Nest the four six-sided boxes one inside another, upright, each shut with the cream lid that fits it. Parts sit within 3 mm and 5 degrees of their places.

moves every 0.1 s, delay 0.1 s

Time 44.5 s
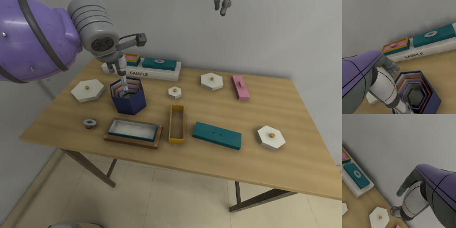C551 R532532368500600501483499599015t515526624i515567625m506544574r490540566e588511296 L459576348500600500532500405092t515509624i522398626m506405626r490460567e405529279

Lt500499500i500499500m500500499
L505500502t500494501i500505500m500508500
L513500504500501500500t500488501i500510500m500512500
L523500507500503500500t500485501i500511500m500513500
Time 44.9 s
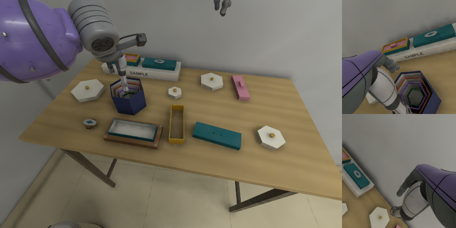C551 R532532368500600501483499599015t515526624i515567625m506544574r490540566e588511296 L459576348501600500532500405096t515510623i523399626m506398625r490460567e406529279

L532500510500505500500t500487500i500510499m500512500
L539500513500507500500t500488500i500511500m500512500
L545500514500508500500t500487500i500512500m500512500e534498517
L547501515501509500500t500487500i500513500m500512500e536497516
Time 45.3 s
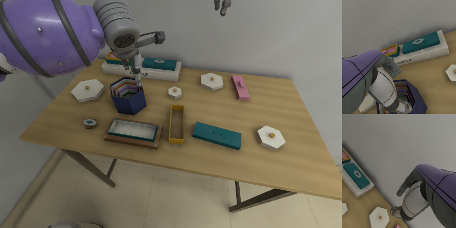C551 R532532368500600501483499599015t515526624i515567625m506544574r490540566e588511296 L472576352500600500525499403064t515493624i523413625m506414625r490460567e415530285

L548502515501509500500t500489500i500512500m500512500
L546509514500509500500t500491500i500511500m500510500
L544514514500508500500t500493500i500505500m500505500
L534523511501507500500t500498500i500504500m500503500
